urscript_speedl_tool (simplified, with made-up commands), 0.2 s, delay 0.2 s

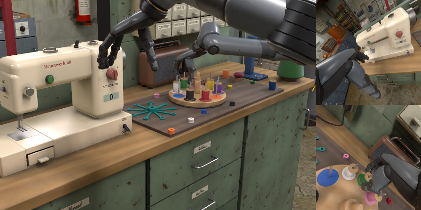R 109 464 1603, 0 100 0, -77 0 64, 37, tips 17 20 123, 26 74 125, 6 73 125, -13 40 64. L -62 242 965, 0 100 0, 95 0 -31, 96, tips 17 13 122, 29 -106 123, 6 -107 125, -18 -107 121. Camera 538, 0 34 94, 100 -1 0

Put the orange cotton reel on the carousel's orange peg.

right: speedl(in_tool([-0.174, 0.005, -0.127, 0.00, 0.00, 0.35]), a=5)
right: rq_move(149)
right: set_thumb([0.000, 0.000, 0.000])
right: set_index([0.000, 0.000, 0.000])
right: set_middle([0.000, 0.000, 0.000])
right: set_ring([0.001, 0.000, 0.005])
left: speedl(in_tool([0.000, 0.000, 0.000, 0.00, 0.00, 0.00]), a=5)
left: rq_move(0)
left: set_thumb([0.000, 0.000, 0.000])
left: set_index([0.000, 0.000, 0.000])
left: set_middle([0.000, 0.000, 0.000])
left: set_ring([0.000, 0.000, 0.000])
